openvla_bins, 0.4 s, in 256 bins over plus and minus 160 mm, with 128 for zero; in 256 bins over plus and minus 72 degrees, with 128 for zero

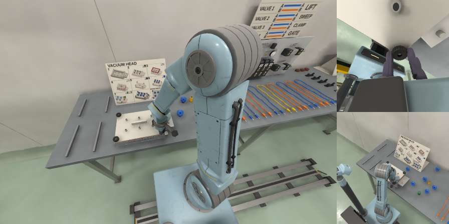R -39 113 631, 0 66 75, 47 -66 59, 28. Base. Camera 624, 0 -66 -75

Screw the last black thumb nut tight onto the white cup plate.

123 123 132 128 183 191 65 128 128 128
